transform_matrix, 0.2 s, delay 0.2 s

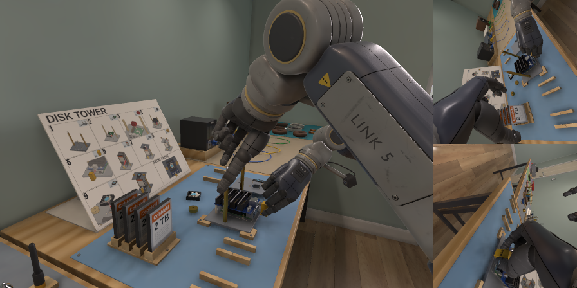R 453 -3 41, 61 0 -79, 2 100 2, 6, tips 17 31 124, 17 59 126, 7 45 63, -10 43 56, -22 42 51. L 482 201 208, 44 14 -89, -31 95 0, 82, tips 15 2 124, 24 -95 125, 6 -95 125, -10 -40 66, -21 -40 59. Base. Camera 339 552 362, 41 -87 -27, -90 -43 2
right matrix: -0.792 0.025 0.610 0.453 0.029 1.000 -0.003 -0.003 -0.610 0.015 -0.792 0.041; gripper: 0.006; thumb: 0.017 0.031 0.124; index: 0.017 0.059 0.126; middle: 0.007 0.045 0.063; ring: -0.010 0.043 0.056; little: -0.022 0.042 0.051
left matrix: -0.842 -0.307 0.443 0.482 -0.272 0.952 0.143 0.201 -0.465 -0.001 -0.885 0.208; gripper: 0.082; thumb: 0.015 0.002 0.124; index: 0.024 -0.095 0.125; middle: 0.006 -0.095 0.125; ring: -0.010 -0.040 0.066; little: -0.021 -0.040 0.059
base: 0.000 0.000 0.000

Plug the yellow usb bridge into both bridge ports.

right matrix: -0.796 0.008 0.605 0.459 0.010 1.000 -0.001 -0.002 -0.605 0.005 -0.796 0.040; gripper: 0.000; thumb: 0.018 0.050 0.118; index: 0.019 0.040 0.119; middle: 0.007 0.045 0.062
left matrix: -0.842 -0.307 0.443 0.482 -0.272 0.952 0.143 0.201 -0.465 0.000 -0.885 0.208; ring: -0.010 -0.040 0.065; little: -0.021 -0.040 0.058
